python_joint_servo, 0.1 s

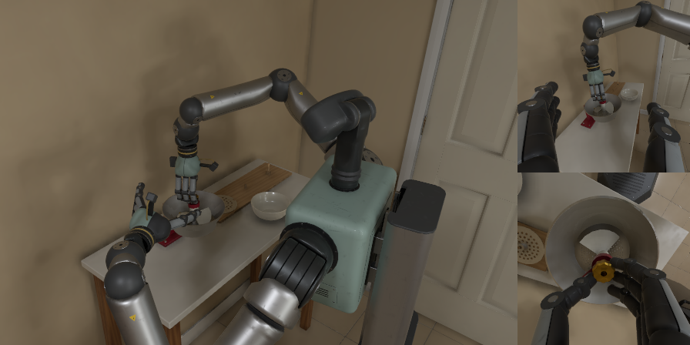R joints 123 20 -119 88 -74 34 47, 572 -128 217, -3 2 -100, -30 95 3, 20, tips 0 -18 144, 23 18 146, 0 19 146, -23 11 144. L joints 19 44 18 132 -66 25 156, 450 141 378, 28 -96 -7, -94 -26 -21, 126, tips 0 76 145, 23 -74 147, 0 -74 147, -23 -74 147. Torso joints 721. Base. Camera -158 891 1010, 38 -78 -49, -89 -45 4
right.servo_j([2.146, 0.354, -2.083, 1.530, -1.292, 0.585, 0.813])
right.gripper.move(0.020)
right.move_thumb(0.000, -0.018, 0.144)
right.move_index(0.023, 0.018, 0.146)
right.move_middle(0.000, 0.019, 0.146)
right.move_ring(-0.023, 0.011, 0.144)
left.servo_j([0.338, 0.775, 0.312, 2.303, -1.160, 0.436, 2.717])
left.gripper.move(0.126)
left.move_thumb(0.000, 0.076, 0.145)
left.move_index(0.023, -0.074, 0.147)
left.move_middle(0.000, -0.074, 0.147)
left.move_ring(-0.023, -0.074, 0.147)
torso.move(0.721)
base.move(0.000, 0.000, 0.000)

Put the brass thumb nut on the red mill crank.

right.servo_j([2.141, 0.392, -2.061, 1.560, -1.295, 0.555, 1.322])
right.gripper.move(0.005)
right.move_thumb(0.000, -0.007, 0.140)
right.move_index(0.023, 0.009, 0.143)
right.move_middle(0.000, 0.008, 0.143)
left.servo_j([0.341, 0.776, 0.311, 2.303, -1.160, 0.436, 2.720])
torso.move(0.720)
